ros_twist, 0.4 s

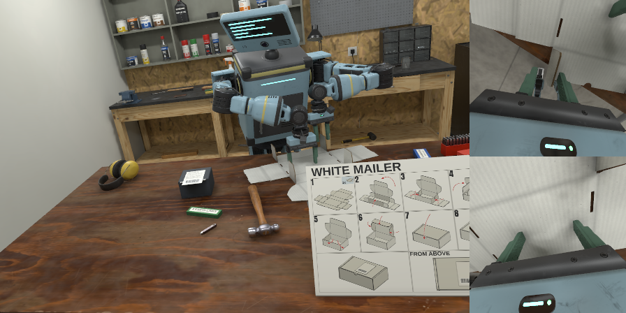R 503 -30 15, -1 0 -100, 0 -100 0, 96. L 366 117 52, 14 0 -99, 1 -100 0, 40. Base. Camera 1824 -467 633, -92 11 -37, 18 97 -15

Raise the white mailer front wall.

right_twist: {linear: {x: 0.000, y: 0.000, z: 0.000}, angular: {x: 0.00, y: 0.00, z: 0.00}}
right_gripper: {position: 0.096}
left_twist: {linear: {x: 0.001, y: -0.001, z: 0.000}, angular: {x: 0.00, y: 0.00, z: 0.02}}
left_gripper: {position: 0.034}
cmd_vel: {linear: {x: 0.000, y: 0.000}, angular: {z: 0.000}}
